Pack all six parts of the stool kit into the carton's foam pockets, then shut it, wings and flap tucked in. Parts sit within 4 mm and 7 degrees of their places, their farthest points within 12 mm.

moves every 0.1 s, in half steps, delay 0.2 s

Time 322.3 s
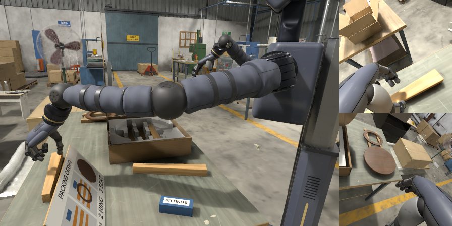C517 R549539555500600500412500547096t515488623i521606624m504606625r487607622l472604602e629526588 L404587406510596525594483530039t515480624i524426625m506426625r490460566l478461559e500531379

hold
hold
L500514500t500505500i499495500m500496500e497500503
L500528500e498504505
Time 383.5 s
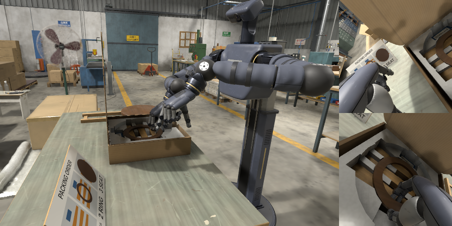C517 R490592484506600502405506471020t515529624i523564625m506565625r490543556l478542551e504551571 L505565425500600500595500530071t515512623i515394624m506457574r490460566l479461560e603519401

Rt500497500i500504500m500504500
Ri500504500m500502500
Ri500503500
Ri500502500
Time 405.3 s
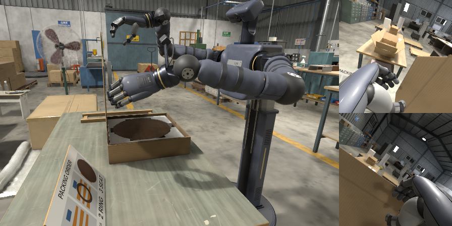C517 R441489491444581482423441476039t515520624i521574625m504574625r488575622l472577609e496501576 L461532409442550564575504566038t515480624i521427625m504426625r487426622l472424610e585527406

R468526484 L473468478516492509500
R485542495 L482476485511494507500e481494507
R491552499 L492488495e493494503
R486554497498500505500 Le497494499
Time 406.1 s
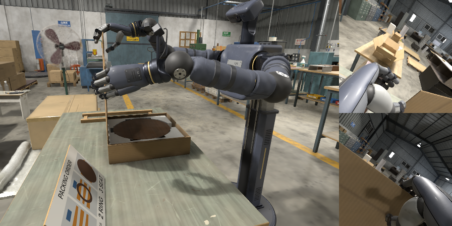C517 R429500484438576481427435477039t515520624i521574625m504574625r488575622l472578609e496509572 L454523403433534566570500571039t515480624i521427625m504426625r487426622l472424610e579526409

Rl501499500
Rt500499501l501498500
R500502500499500503500i500494500m500493500r500493500l501500500
R503502503496500512500i500488500m500488500r500488500
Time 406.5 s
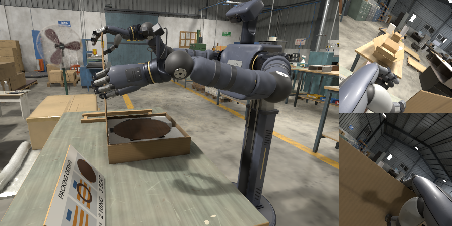C517 R427501483436574480429433478040t515519624i521574625m504574625r488575622l472578609e496510572 L454523403433534566570500571039t515480624i521427625m504426625r487426622l472424610e579526409

R508504504493500522500i500488500m500488500r500488500
R510508505490502529500t500502500i499500500m500491500r500491500e495526526
R511512507489502534500t501512498i500501499m500502499r500498500
R510518505489500534500t502520495i500497498m500502498
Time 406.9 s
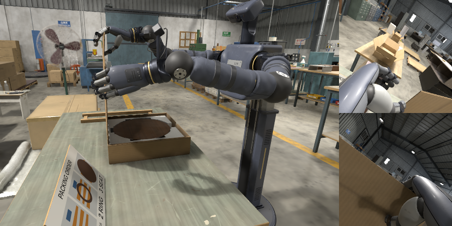C517 R428501484430568478435427479032t515518625i521566626m504564626r488565622l473578609e495513574 L454523403433534566570500571039t515480624i521427625m504426625r487426622l472424610e579526409

R508520504488500537500t501519496i500492498
R508520504488500537500t501509498i500495499m500502500r500498499l500499500
R505522502488500537500t500501500i500499500
R503524501488500537500i500499500l500498500
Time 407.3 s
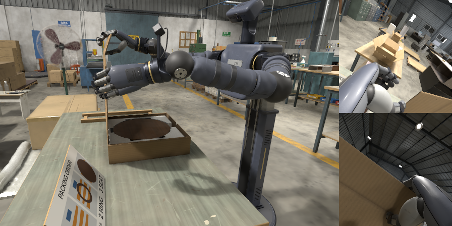C517 R430501485415547474455412486024t515526623i521567624m504563624r488563622l473579609e495520579 L454523403433534566570500571039t515480624i521427625m504426625r487426622l472424610e579526409

R501524502489500538500t500501500i500497500e504534499
R498524501489500538500t501504499i500495499r500501500e505530496
R496524500488500537500t501505499m500499500e506526493
R496522500489500534500t501505499i499494499l500498500e506522487
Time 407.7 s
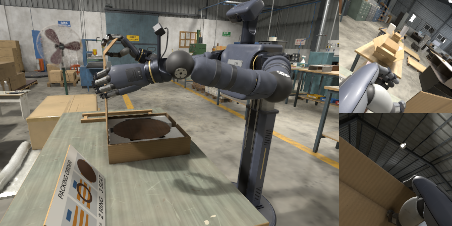C517 R432502485406520471481402494024t515528623i521568625m504565624r488561621l473578609e495527580 L455523403433534566570500571039t515480624i521427625m504426625r487426622l472424610e579526409

R498516501491498527500t500506499i499493499m500497500r500499500e505522485
R498510501495498515500t500506499i499492499m500497500r500499500e504514492
R498508501t500506499i500492499m500496500l500498500e500502496
Rt500507498i500492499m500496499r500499500e500504496
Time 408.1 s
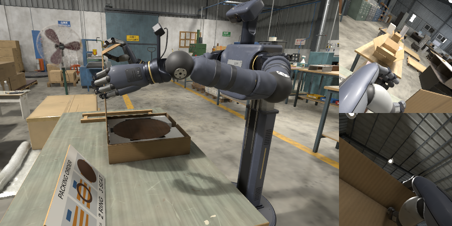C517 R432504485405496470504400501016t516534622i521565624m504564624r488562621l473577609e496532578 L454523403433534566570500571039t515480624i521427625m504426625r487426622l472424610e579526409

Rt501508498i500492499m500496499l500498500
Rt501510497i500493498m500496499
Rt501511496i500493498m500496499r500499500l500498500
R498500501500500500500t501511496
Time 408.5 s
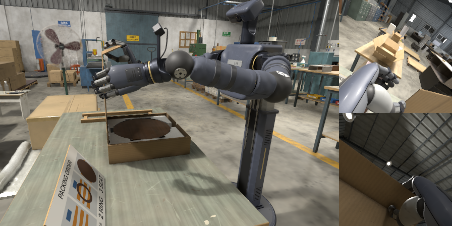C517 R433504485405494470506400502006t516538621i521559624m504559624r488561621l473575609e496533578 L454523403433534566570500571039t515480624i521427625m504426625r487426622l472424610e579526409

Rt501511496i500495499m500498500r500499500
Rm500498500r500499500l500498500
Rt501511496i500495499
Rt501512496m500498500r500499500
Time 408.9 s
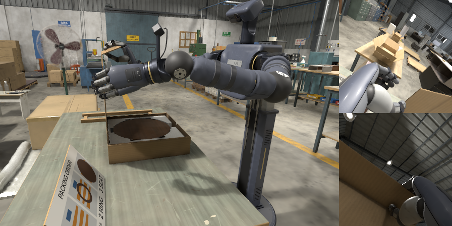C517 R432505485405495470505400502001t516540621i521555623m504555623r488559621l473573609e496533578 L454523403433534566570500571039t515480624i521427625m504426625r487426622l472424610e579526409

Rl500499500
R498502501498502505500t501513495i499495499m501497499r500499500l500499500
R498502501498502507500i499494499
Rt501514495r500499500l500499500
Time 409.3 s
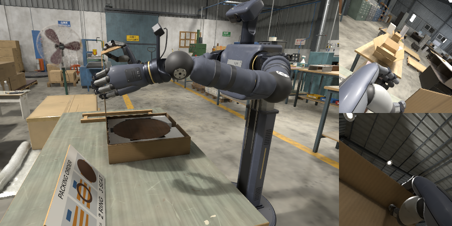C517 R432505485405494470505400502000t516540622i521555623m504555624r488558621l473571609e497533577 L454523403433534566570500571039t515480624i521427625m504426625r487426622l472424610e579526409

hold
Ri500494498m500496499r500499500l500499500
hold
hold
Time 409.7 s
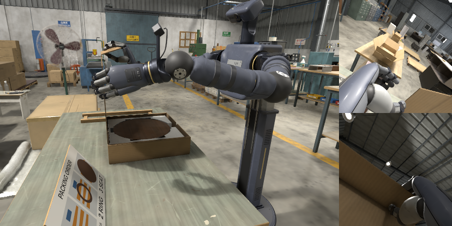C517 R432505485405493471507400502000t516540622i521554624m505554624r488557621l473570609e497533577 L454523403433534566570500571039t515480624i521427625m504426625r487426622l472424610e579526409

Rt501512496i500495499l500499500
R498498501t501510496i500496499m500497499
Rt501509497
Rt501508497i499497499m500498499
R499500503t500507497i499498499
Rt500506498i500499500m500499499
R499500503500500500500t500505499
R499496503502500495500t500502500i500499500m500499500
R501494502504500488500t500499500i500500499m500501500r500501500l500501500
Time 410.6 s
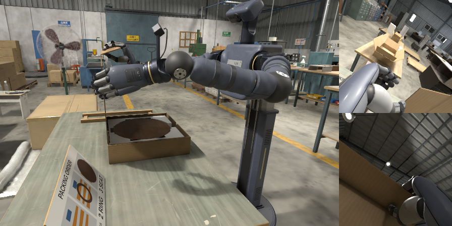C517 R432505485405493471507400502001t516539623i521555625m504554624r488557621l472569609e497533577 L454523403433534566570500571039t515480624i521427625m504426625r487426622l472424610e579526409

R503492501504500483500t500498500i500501500m500502500r500503500l500503500
R503490501506500483500t500497500i500503500m500504500r500504500l500504500
R503490503506500481500t500496500i500504500m500505500r500505500l500505500
R503490503506500481500t499485501i500514500m500514501r500510500l501509500
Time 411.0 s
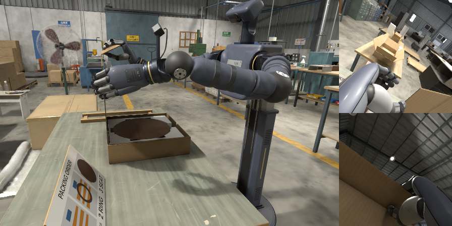C517 R432503485404506471494400498006t517536623i521557625m504556624r488559621l473572609e496531579 L454523403433534566570500571039t515480624i521427625m504426625r487426622l472424610e579526409

R503488503506500481500t499481501i500518500m500515501r500511501l500509500
R505488502506500481500i499518500m500512501r500510501l500505500e495476504
R508486504507500478500t499496500l500499500
R512480504507500478500i500500501r500503500
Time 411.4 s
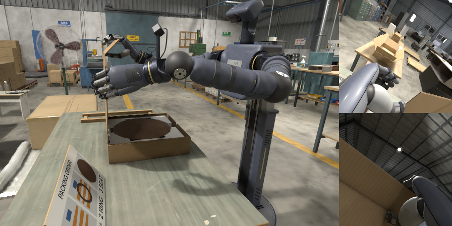C517 R433502486406520472481402494036t516521624i521573625m504570625r488570621l473581609e496529580 L454523403433534566570500571039t515480624i521427625m504426625r487426622l472424610e579526409

R518476504507498478500i501495501l500497500
R524474506506498481500l500496500
R527474509504500483500
R526474512501500487500
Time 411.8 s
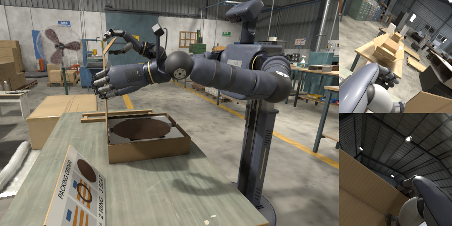C517 R437498487412538473464407489039t515520624i521575626m504573625r488574622l473578609e494523582 L454523403433534566570500571039t515480624i521427625m504426625r487426622l472424610e579526409

R521480522495498487500
R516486537488496485500
R511490558480494482500e498504552
R507494576476492477500e501510570
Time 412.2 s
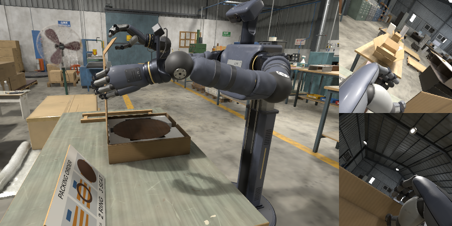C517 R442494490416545471456411490039t515520624i521574626m504573625r488574622l473576609e494520583 L454523403433534566570500571039t515480624i521427625m504426625r487426622l472424610e579526409

R499502584473492474500e505518575
R491510578473492474500e509524576
R484518570473492474500e512522566
R476522562473492474500
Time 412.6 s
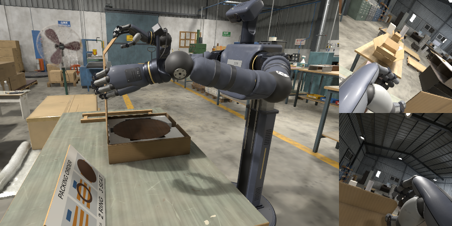C517 R442494508428553455439421504039t515520624i521574626m504573625r488574622l473576609e495524601 L454523403433534566570500571039t515480624i521427625m504426625r487426622l472424610e579526409

R470528556474492476500
R468532551476492475500
R465534543475492473500
R463536537473492474500
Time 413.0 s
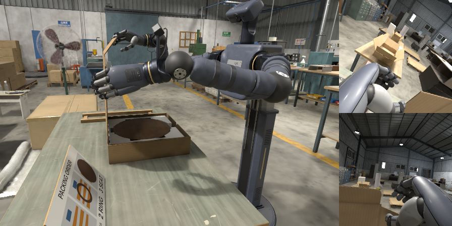C517 R438499518440555442426434514039t515520624i521574626m504573625r488574622l473576609e498529611 L454523403433534566570500571039t515480624i521427625m504426625r487426622l472424610e579526409

R463538531473492474500
R461538527474492476500e514516525
R462538523474492476500e512514521
R463538520473494474500
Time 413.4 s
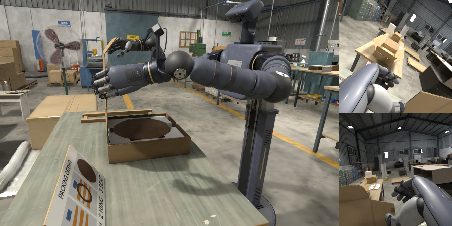C517 R429508526457552426413456520039t515520624i521574626m504573625r488574622l473576609e502535620 L454523403433534566570500571039t515480624i521427625m504426625r487426622l472424610e579526409

R466538517473492474500
R466536517476492475500
R466536517476492475500
R467536514476492477500
